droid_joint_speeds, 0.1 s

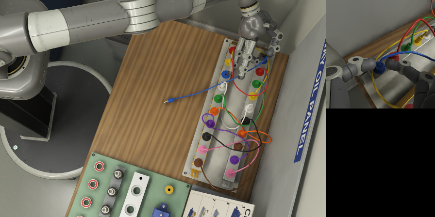R joints -15 87 35 40 112 -89 46, 848 160 58, 46 -62 -64, -77 -64 7, 16, tips 0 -21 158, 30 125 157, 0 19 160, -30 128 154. Torso joints 871. Base. Camera 543 -364 1408, -2 23 -97, 99 10 0

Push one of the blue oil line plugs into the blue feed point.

[0.02, -0.15, 0.04, 0.19, 0.05, -0.02, 0.09, 0.90, 0.000, 0.000, 0.000, 0.000, 0.000, 0.000, 0.000, 0.000, 0.000, 0.000, 0.000, 0.000, 0.000, 0.000, 0.000, 0.00]
